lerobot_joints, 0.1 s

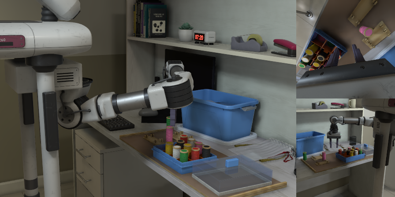R joints 46 103 -82 110 -76 93 -78, 693 82 129, 1 0 -100, 60 80 0, 41. Torso joints 524. Base. Camera -170 -1272 579, 47 86 -22, 88 -48 1
{"j1.pos": 46.0, "j2.pos": 102.5, "j3.pos": -82.5, "j4.pos": 109.7, "j5.pos": -76.0, "j6.pos": 92.7, "j7.pos": -78.0, "grip.pos": 37, "t1.pos": 523.5, "forward.pos": 0.0, "left.pos": 0.0, "turn_left.pos": 0.0}

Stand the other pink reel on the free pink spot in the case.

{"j1.pos": 38.0, "j2.pos": 102.7, "j3.pos": -84.3, "j4.pos": 104.0, "j5.pos": -76.8, "j6.pos": 92.0, "j7.pos": -75.9, "grip.pos": 37, "t1.pos": 523.5, "forward.pos": 0.0, "left.pos": 0.0, "turn_left.pos": 0.0}
